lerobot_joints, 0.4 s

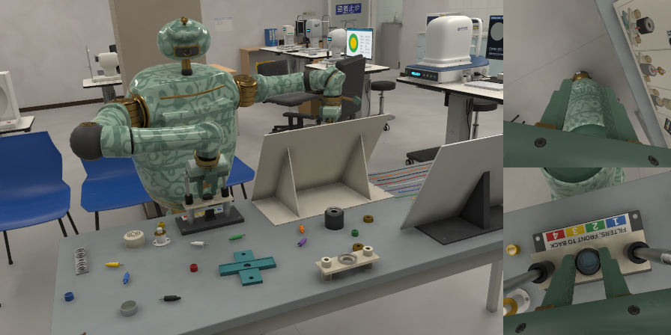R joints 107 44 -98 116 -96 101 -122, 382 -145 102, -38 15 -91, 35 94 1, 28. L joints 82 84 -60 122 136 -122 -70, 399 398 141, 0 -1 -100, 50 -87 1, 35. Torso joints 231. Base. Camera 1401 -796 603, -73 59 -34, 65 76 -7
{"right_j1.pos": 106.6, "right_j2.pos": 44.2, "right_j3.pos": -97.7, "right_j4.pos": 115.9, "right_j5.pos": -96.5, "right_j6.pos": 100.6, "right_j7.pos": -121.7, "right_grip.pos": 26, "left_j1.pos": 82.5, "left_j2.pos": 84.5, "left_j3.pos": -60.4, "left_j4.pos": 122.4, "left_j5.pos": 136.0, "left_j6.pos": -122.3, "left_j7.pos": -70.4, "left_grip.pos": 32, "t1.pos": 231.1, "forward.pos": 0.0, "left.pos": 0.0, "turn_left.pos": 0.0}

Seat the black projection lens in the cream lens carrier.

{"right_j1.pos": 106.4, "right_j2.pos": 44.1, "right_j3.pos": -97.9, "right_j4.pos": 116.2, "right_j5.pos": -97.0, "right_j6.pos": 100.2, "right_j7.pos": -121.2, "right_grip.pos": 41, "left_j1.pos": 82.5, "left_j2.pos": 84.5, "left_j3.pos": -60.4, "left_j4.pos": 122.4, "left_j5.pos": 136.0, "left_j6.pos": -122.4, "left_j7.pos": -70.3, "left_grip.pos": 32, "t1.pos": 230.9, "forward.pos": -0.2, "left.pos": -0.1, "turn_left.pos": 0.0}
